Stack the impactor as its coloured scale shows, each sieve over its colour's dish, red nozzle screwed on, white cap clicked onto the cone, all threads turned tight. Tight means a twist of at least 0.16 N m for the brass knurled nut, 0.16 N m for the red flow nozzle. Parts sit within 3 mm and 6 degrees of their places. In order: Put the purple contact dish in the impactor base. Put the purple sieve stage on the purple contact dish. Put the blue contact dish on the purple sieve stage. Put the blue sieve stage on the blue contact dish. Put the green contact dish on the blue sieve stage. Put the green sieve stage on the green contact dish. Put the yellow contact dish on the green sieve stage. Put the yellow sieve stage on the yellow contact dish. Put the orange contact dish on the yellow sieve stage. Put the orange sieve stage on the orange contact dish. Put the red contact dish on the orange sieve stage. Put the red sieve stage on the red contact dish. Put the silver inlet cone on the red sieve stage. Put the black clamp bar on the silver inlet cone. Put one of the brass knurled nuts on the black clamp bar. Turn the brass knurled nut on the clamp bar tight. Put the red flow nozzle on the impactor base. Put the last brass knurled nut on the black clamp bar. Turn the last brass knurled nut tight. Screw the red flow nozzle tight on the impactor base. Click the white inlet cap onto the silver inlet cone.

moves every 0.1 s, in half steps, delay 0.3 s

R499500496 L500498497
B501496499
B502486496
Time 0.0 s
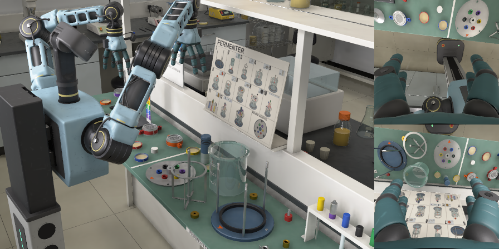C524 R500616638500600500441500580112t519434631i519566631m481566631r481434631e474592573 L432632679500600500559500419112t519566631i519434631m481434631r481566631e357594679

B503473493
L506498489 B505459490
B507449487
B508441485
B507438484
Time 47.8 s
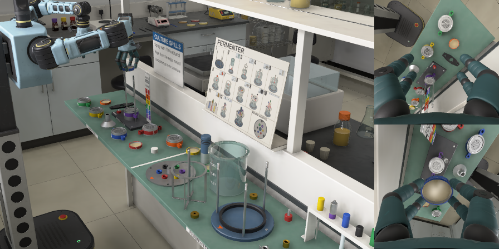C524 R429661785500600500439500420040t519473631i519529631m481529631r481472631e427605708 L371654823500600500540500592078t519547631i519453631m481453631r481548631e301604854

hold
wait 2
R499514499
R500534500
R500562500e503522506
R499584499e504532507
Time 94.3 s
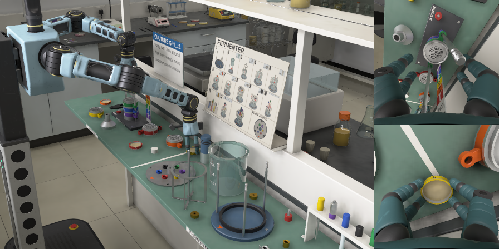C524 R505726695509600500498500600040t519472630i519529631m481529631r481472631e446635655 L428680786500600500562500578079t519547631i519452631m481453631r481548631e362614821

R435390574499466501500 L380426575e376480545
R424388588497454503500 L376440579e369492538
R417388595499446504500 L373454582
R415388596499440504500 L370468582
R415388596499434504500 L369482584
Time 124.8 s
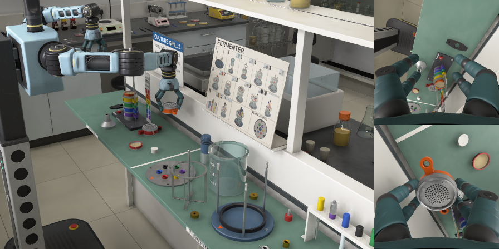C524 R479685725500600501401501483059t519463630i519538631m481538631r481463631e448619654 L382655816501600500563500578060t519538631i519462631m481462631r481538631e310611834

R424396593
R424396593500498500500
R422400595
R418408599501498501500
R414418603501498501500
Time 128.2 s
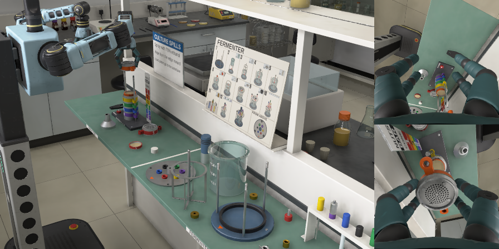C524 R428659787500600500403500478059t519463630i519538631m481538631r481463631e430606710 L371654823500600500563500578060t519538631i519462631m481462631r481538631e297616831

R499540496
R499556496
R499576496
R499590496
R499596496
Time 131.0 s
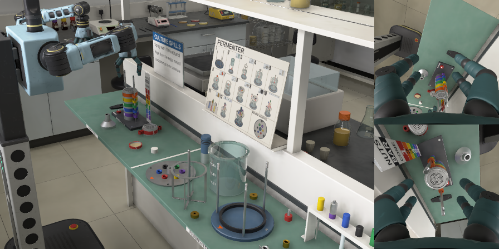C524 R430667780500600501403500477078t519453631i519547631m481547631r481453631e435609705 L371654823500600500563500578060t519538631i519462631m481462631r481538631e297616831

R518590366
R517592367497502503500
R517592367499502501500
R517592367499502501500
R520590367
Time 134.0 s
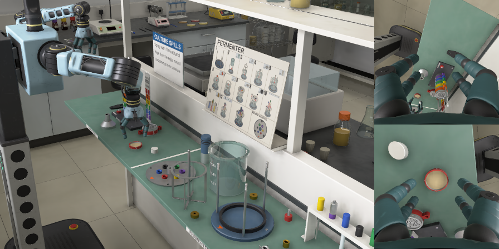C524 R441715710500600500402500481069t519458631i519543631m481543631r481457631e445624643 L371654823500600500563500578060t519538631i519462631m481462631r481538631e297615831

R497548497i500499500m500499500r500501500
R499540499501502499500
R499530499
R499518499
hold
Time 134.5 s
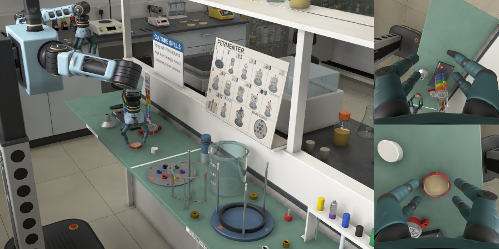C524 R442723710500600500402500481059t519463631i519538631m481538631r481462631e445627645 L371654823500600500563500578060t519538631i519462631m481462631r481538631e297615831

R499502499
Re503494503
hold
hold
hold
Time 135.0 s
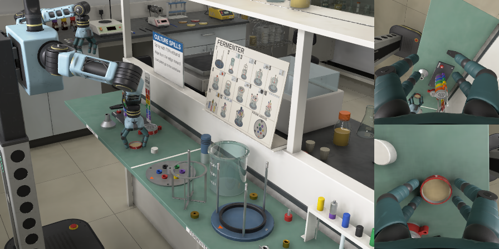C524 R441727710500600500402500482059t519462631i519538631m481538631r481462631e445629646 L371654823500600500563500578060t519538631i519462631m481462631r481538631e297615831

hold
R499500499t500505500i500495500m500495500r500505500
hold
R499502499t500505500i500495500m500495500r500505500
Rt500505500i500495500m500495500r500505500
Rt500505500i500495500m500495500r500505500
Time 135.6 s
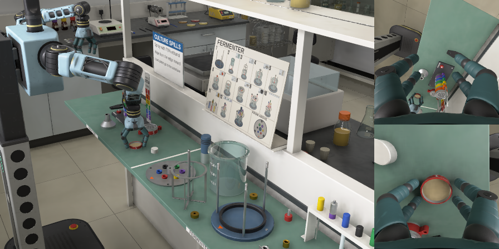C524 R441727710500600500402500482058t519463631i519537631m481537631r481463631e445629646 L371654823500600500563500578060t519538631i519462631m481462631r481538631e297616831

Rt500505500i500495500m500495500r500505500
Rt500500501i500495500m500495500r500505500
Rt500502500i500496499m500496499r500504499
Rt500508498i500488497m500488497r500512497
R499496499t500513497i500481495m500481495r500519495
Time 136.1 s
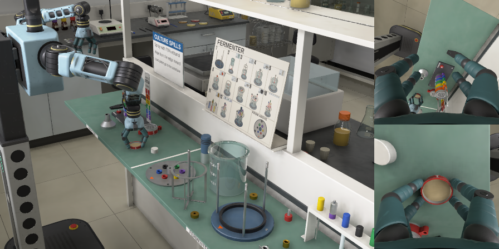C524 R441727710500600500402500482044t519470631i519531631m481531631r481469631e445629646 L371654823500600500563500578060t519538631i519462631m481462631r481538631e297616831

R500482500t500514497i500480495m500480495r500521495
R499462504r500520495
R496432518t500512497
R493404535
R489380559e511450525
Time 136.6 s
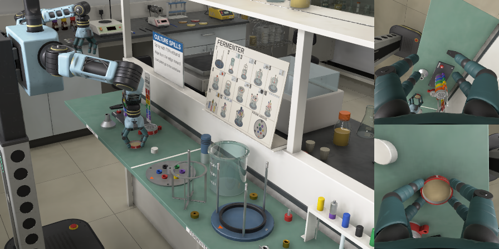C524 R442726710500600500402500482041t519472631i519529631m481529631r481471631e445629646 L371654823500600500563500578060t519538631i519462631m481462631r481538631e297616831

R486368574
R485362586
R483358591
R482358592
R482358592
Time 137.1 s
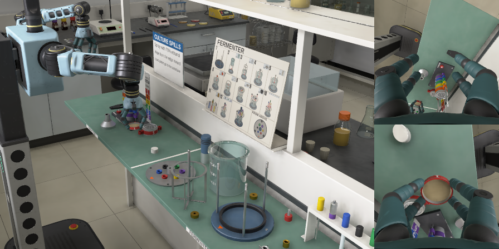C524 R440704720501600500402501482041t519472631i519529631m481529631r481471631e446621648 L371654823500600500563500578060t519538631i519462631m481462631r481538631e297616831

R482360592e497440579
R482362598e492440588
R479376609e485446603
R476396626e476458620
R473430643e465474637
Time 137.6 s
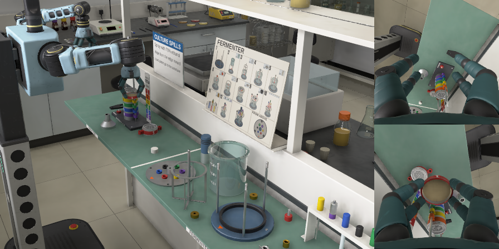C524 R437675739501600500402501482041t519472631i519529631m481529631r481471631e448610662 L371654823500600500563500578060t519538631i519462631m481462631r481538631e297616831

R472460653
R472486650
R473500637
R479512603
R486518568
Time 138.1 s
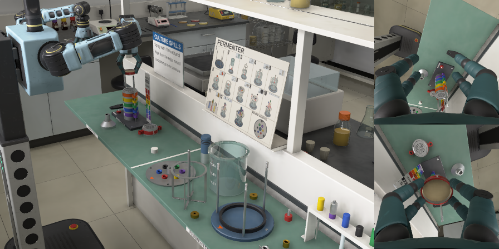C524 R432658767500600499402500482041t519472631i519529631m481529631r481471631e442601688 L371654823500600500563500578060t519538631i519462631m481462631r481538631e297615831

R494518534
R499510513
hold
hold
hold
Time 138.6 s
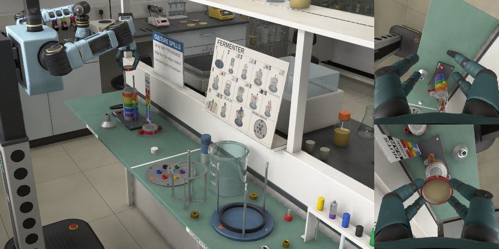C524 R429661785500600499402500482041t519472631i519529631m481529631r481471631e432605708 L371654823500600500563500578060t519538631i519462631m481462631r481538631e297615831

hold
hold
R500500494
hold
hold
hold
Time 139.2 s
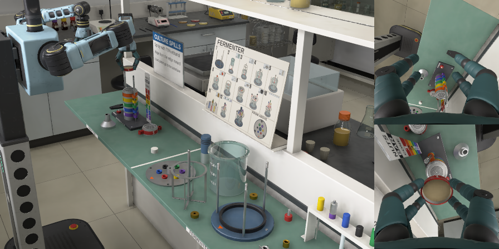C524 R429661785500600500402500482041t519472631i519529631m481529631r481471631e431605708 L371654823500600500563500578060t519538631i519462631m481462631r481538631e297615831

hold
R500514494
R500534494
R501562496
R500584497
R499596496
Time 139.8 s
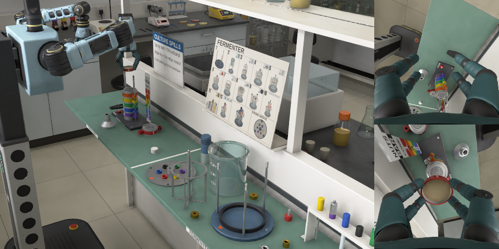C524 R429662785500600500402500482041t519472631i519529631m481529631r481471631e432605708 L371654823500600500563500578060t519538631i519462631m481462631r481538631e297615831

R499596496
R499578496
R497556497
R497536497
R497522497
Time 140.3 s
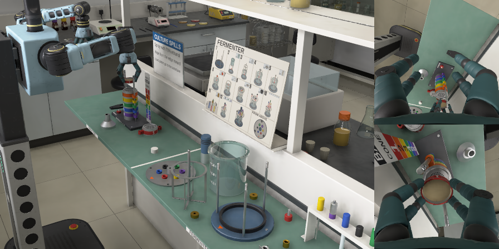C524 R429678785500600500402500482041t519472631i519529631m481529631r481471631e433613708 L371654823500600500563500578060t519538631i519462631m481462631r481538631e297615831

R500512497
Rt499512497i501480495m501481495r501519495
Ri501480495m501481495r501519495
Ri501480495m501481495r501519495
Ri501480495m501480495r501519495
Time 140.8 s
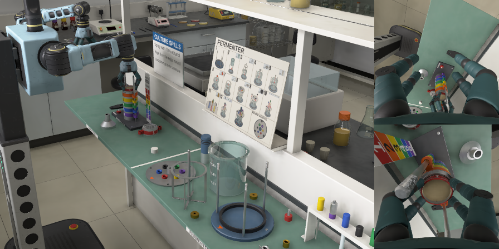C524 R429687785500600500402500482041t519472631i519529631m481529631r481471631e433617709 L371654823500600500563500578060t519538631i519462631m481462631r481538631e297615831

Ri501480495m501480495r501519495
Rt500506499i501490498m501490498r501510498
R499498496t501500500i500499500m500500499r500499500
Rt500498500i500502500m500502500r500498500
R500496497t500496500i500504500m500504500r500496500
R500486497t499489500i500510500m500510500r500490500
R500472497t499481500i500519500m500519500r500481500
R499444496t500486500i500514500m500514500r500485500
R499410496m500508500r500491500
R504380487501504501500i500502500r500498500
